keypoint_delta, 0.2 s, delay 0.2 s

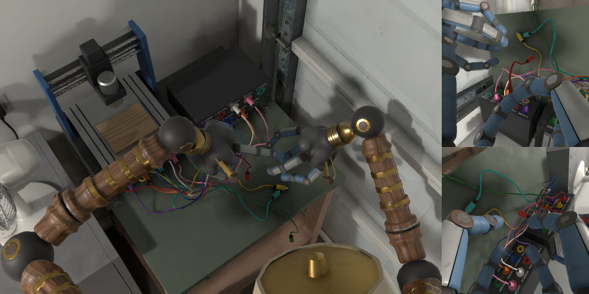R 122 1313 703, -74 67 -4, -51 -52 68, 62, tips 0 -41 179, 41 0 179, 0 41 179, -41 0 179. L -3 1224 684, 42 86 30, -9 37 -93, 0, tips 0 8 162, 127 0 173, 0 -7 162, -127 0 173. Base. Camera 2301, -3 87 50, 100 3 0

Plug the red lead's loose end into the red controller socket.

R460492527551515471511524433t500500500i500500500m500500500r500500500 L500500500t500493495i503500498m500511491r498500498 B500500500
